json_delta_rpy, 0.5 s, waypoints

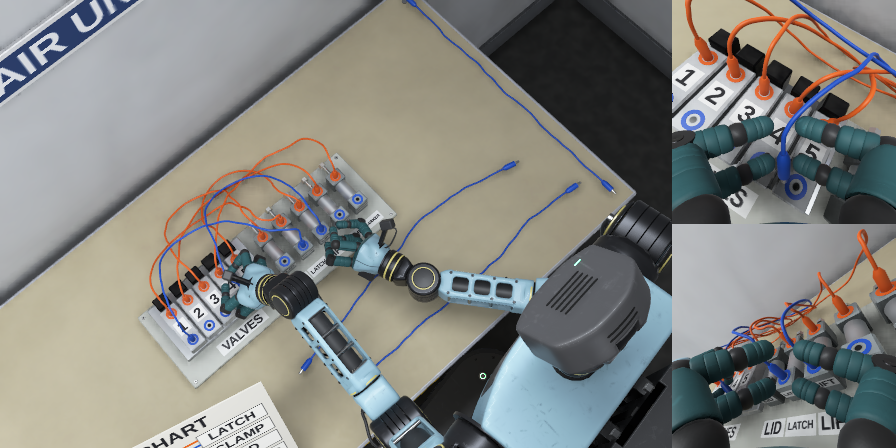R 547 -13 93, 98 16 -7, 7 -74 -67, 13, tips 19 -15 109, 19 15 109, -19 14 109, -19 -15 109. L 632 184 74, 69 17 -71, 37 -92 14, 15, tips 19 16 109, 19 -15 109, -19 -15 109, -19 16 109. Base. Camera 130 343 1703, 24 -22 -94, -76 -64 -4

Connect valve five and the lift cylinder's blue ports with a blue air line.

{"right": {"position": {"x": -0.1, "y": -0.1, "z": 0.1}, "thumb": {"thumb_x": 0.0, "thumb_y": 0.0, "thumb_z": 0.1}, "index": {"index_x": 0.0, "index_y": -0.1, "index_z": 0.1}, "middle": {"middle_x": 0.0, "middle_y": -0.1, "middle_z": 0.1}, "ring": {"ring_x": 0.0, "ring_y": -0.6, "ring_z": 0.3}}, "left": {"position": {"x": 1.9, "y": 0.6, "z": -1.3}, "rotation": {"roll": -0.2, "pitch": 1.0, "yaw": -0.2}, "thumb": {"thumb_x": 0.0, "thumb_y": 0.0, "thumb_z": 0.1}, "index": {"index_x": 0.0, "index_y": 0.1, "index_z": 0.1}, "middle": {"middle_x": 0.0, "middle_y": -0.3, "middle_z": 0.2}, "ring": {"ring_x": 0.0, "ring_y": 0.3, "ring_z": 0.2}}, "base": {"forward": 0.0, "left": 0.1, "turn_left": 0.0}}
